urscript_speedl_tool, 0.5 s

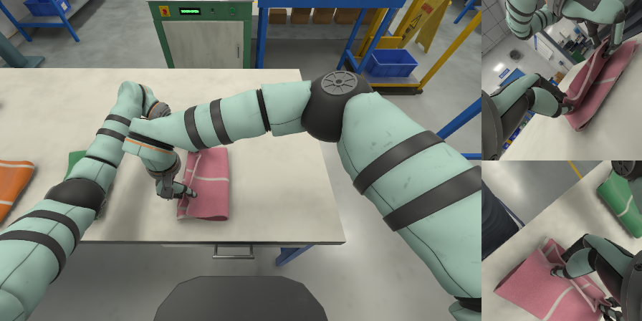R -129 464 202, 57 82 0, -82 57 1, 2, tips 11 27 106, 14 42 105, 1 41 107. L -131 461 352, 43 88 -20, -80 47 37, 0, tips 17 -30 105, 19 -45 106, 4 -42 105. Base. Head 0 46. Camera 1306, 0 83 56, 100 0 0

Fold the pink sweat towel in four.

speedl(in_tool([-0.001, 0.003, 0.003, 0.01, 0.00, 0.00]), a=5) # right
rq_move(255) # right
set_thumb([-0.001, -0.003, 0.002]) # right
set_index([0.000, 0.000, 0.000]) # right
set_middle([0.001, 0.003, 0.001]) # right
speedl(in_tool([0.002, 0.004, 0.004, 0.01, 0.00, 0.01]), a=5) # left
rq_move(255) # left
set_thumb([0.000, 0.004, 0.001]) # left
set_index([0.000, -0.002, 0.001]) # left
set_middle([-0.001, -0.003, 0.001]) # left
set_base([0.000, 0.000, 0.000])
set_head([0.00, 0.00])
